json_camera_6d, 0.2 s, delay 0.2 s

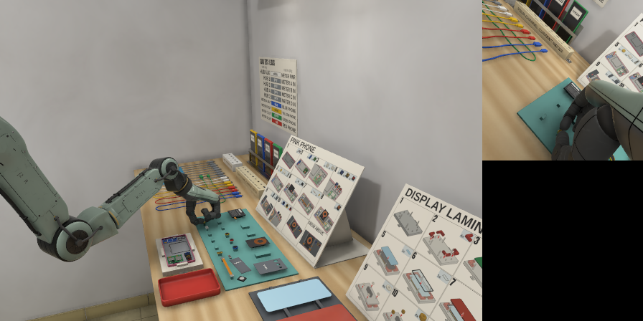R -121 212 1334, 7 95 31, 84 -23 49, 0, tips 22 44 129, 25 67 131, 8 52 90, -13 48 80. Camera 603, -5 -95 -29
{"arm": {"position": [-0.121, 0.212, 1.334], "rotation": [-0.533, -0.224, 0.816, 0.843, -0.226, 0.488], "gripper": 0.000, "thumb": [0.022, 0.044, 0.129], "index": [0.025, 0.067, 0.131], "middle": [0.008, 0.052, 0.090], "ring": [-0.013, 0.048, 0.080]}}

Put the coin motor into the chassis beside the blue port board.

{"arm": {"position": [-0.121, 0.207, 1.332], "rotation": [-0.533, -0.224, 0.816, 0.843, -0.226, 0.488], "gripper": 0.000, "thumb": [0.022, 0.047, 0.128], "index": [0.025, 0.065, 0.130], "middle": [0.008, 0.052, 0.084], "ring": [-0.013, 0.049, 0.074]}}
